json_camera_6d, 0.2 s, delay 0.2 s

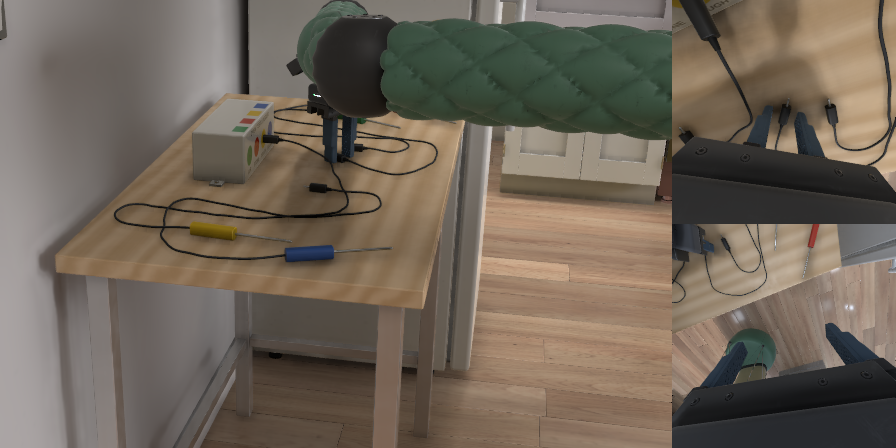R 259 -408 1743, -2 93 38, 30 -35 89, 110. L 5 -118 1733, -3 93 38, 66 -27 70, 32. Camera 562, 2 -93 -38
{"right": {"position": [0.259, -0.408, 1.743], "rotation": [-0.954, -0.132, 0.268, 0.298, -0.354, 0.887], "gripper": 0.110}, "left": {"position": [0.005, -0.118, 1.733], "rotation": [-0.746, -0.271, 0.608, 0.665, -0.266, 0.698], "gripper": 0.032}}

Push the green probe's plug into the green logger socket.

{"right": {"position": [0.259, -0.408, 1.743], "rotation": [-0.954, -0.134, 0.268, 0.298, -0.354, 0.886], "gripper": 0.110}, "left": {"position": [0.005, -0.117, 1.733], "rotation": [-0.746, -0.271, 0.608, 0.665, -0.266, 0.698], "gripper": 0.000}}
